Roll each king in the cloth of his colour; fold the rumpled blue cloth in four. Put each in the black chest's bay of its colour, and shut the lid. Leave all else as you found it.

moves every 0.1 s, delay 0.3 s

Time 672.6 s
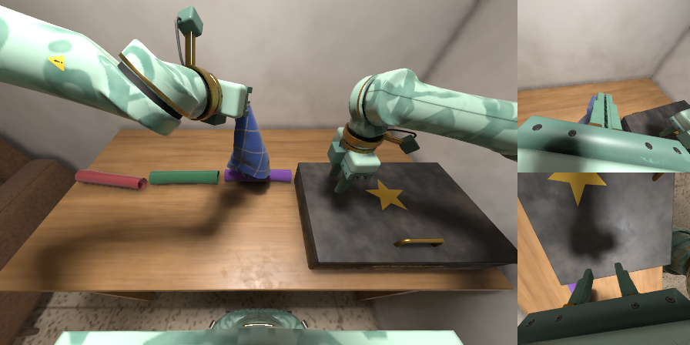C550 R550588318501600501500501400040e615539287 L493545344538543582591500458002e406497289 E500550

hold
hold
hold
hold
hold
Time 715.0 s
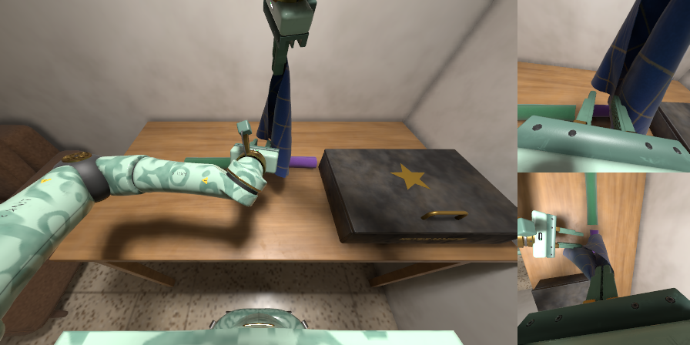C550 R512537356497595532478468592002e567487290 L504584352520534592598500479028e421564303 E500550

hold
hold
hold
hold
hold
hold
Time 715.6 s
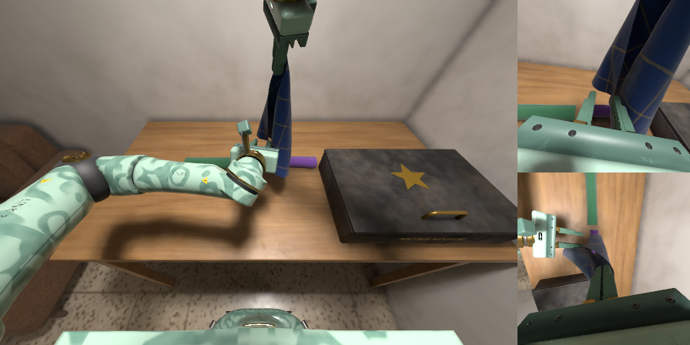C550 R512537356497595532478468592002e567487290 L504584352520534592598500479028e421564303 E500550

hold
hold
hold
hold
hold
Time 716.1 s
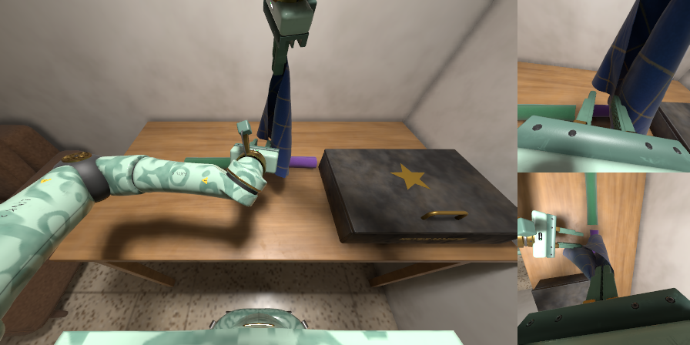C550 R512537356497595532478468592002e567487290 L504584352520534592598500479028e421564303 E500550

hold
hold
hold
hold
hold
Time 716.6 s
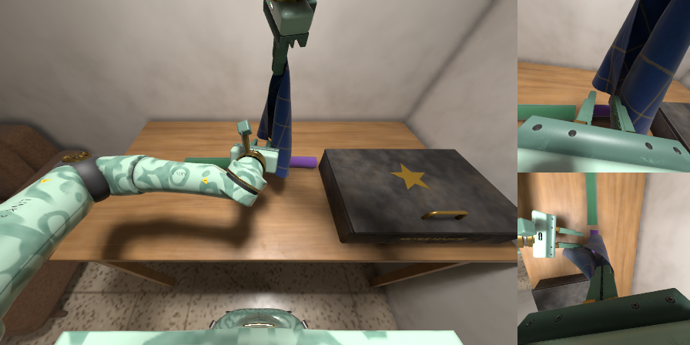C550 R512537356497595532478468592002e567487290 L504584352520534592598500479028e421564303 E500550

L499497492
L498494485
L497494485
L497496488500501500500
L497498492500505500500
L497499495501508500500
L497499496501510500500
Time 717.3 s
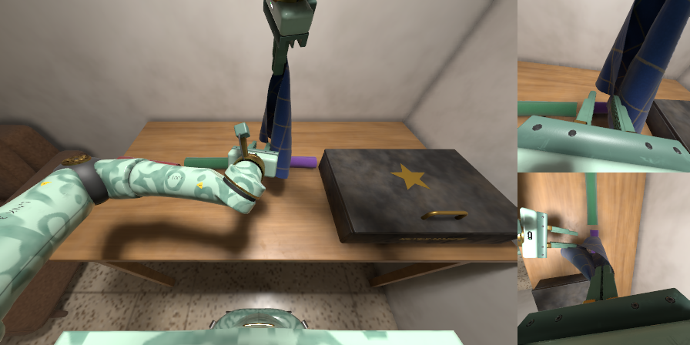C550 R512537356497595532478468592002e567487290 L503583347521534592598500478028e421565303 E500550

L497500495501511500500e479484498
L497500496501511500500
L498500497501510500500
L498500497501511500500
L499501496501510500500
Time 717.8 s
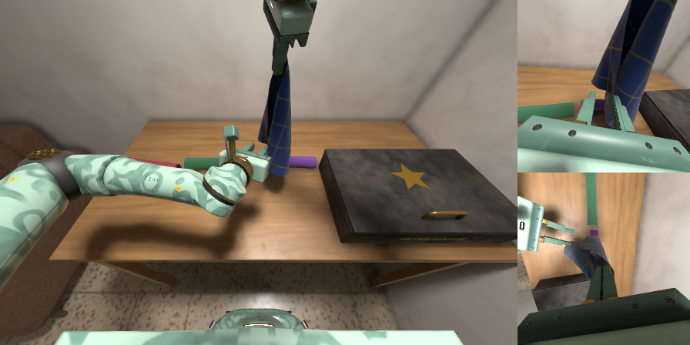C550 R512537356497595532478468592002e567487290 L502582344535532588593500463028e412560301 E500550

L499499498501506499500
hold
R501500499
hold
hold
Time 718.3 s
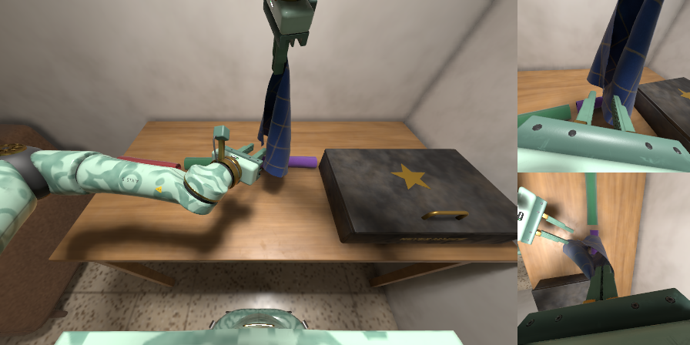C550 R512537356497595532478468592002e567487290 L501582343548531582586500449028e404555299 E500550

hold
hold
hold
L500500499
hold
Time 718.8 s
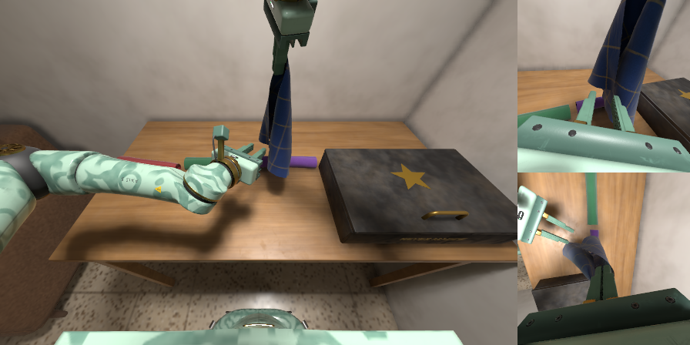C550 R512537356497595532478468592002e567487289 L501582343548531582586500449028e404555299 E500550

hold
hold
hold
hold
hold
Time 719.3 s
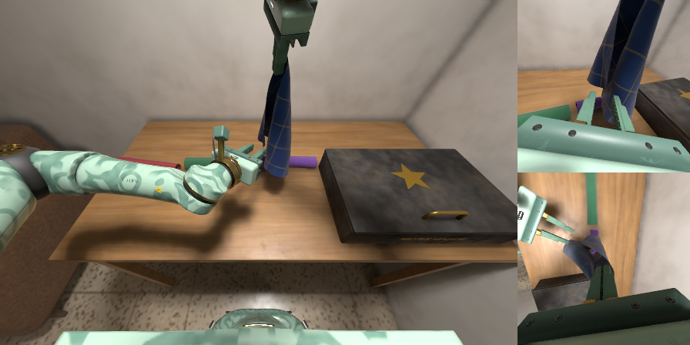C550 R512537356497595532478468592002e567487289 L501582343548531582586500449028e404555299 E500550

hold
hold
hold
hold
hold
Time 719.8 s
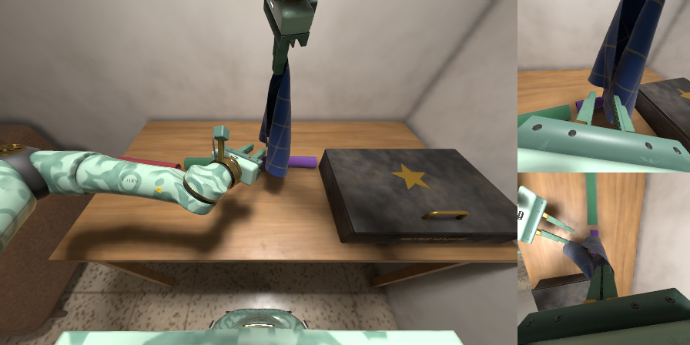C550 R512537356497595532478468592002e567487289 L501582343548531582586500449028e404555299 E500550

hold
hold
hold
hold
hold
hold
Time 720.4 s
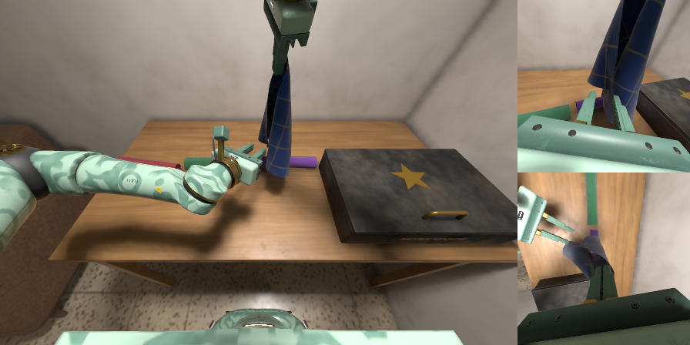C550 R512537356497595532478468592002e567487289 L501582343548531582586500449028e404555299 E500550

hold
hold
hold
hold
L503492505
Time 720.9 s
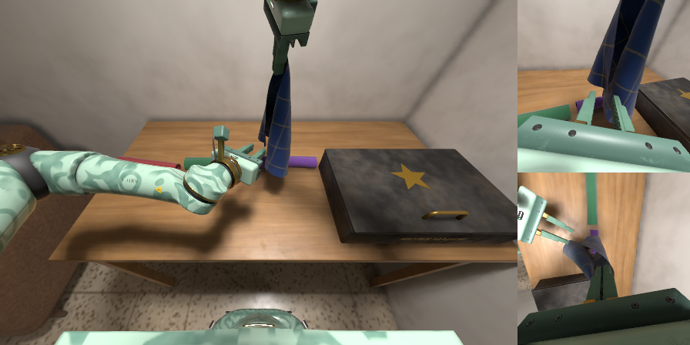C550 R512537356497595532478468592002e567487289 L501582343548531582586500449028e404555299 E500550

L506485509
L507485511
L507490510
L506494510
L506498511
L507501511
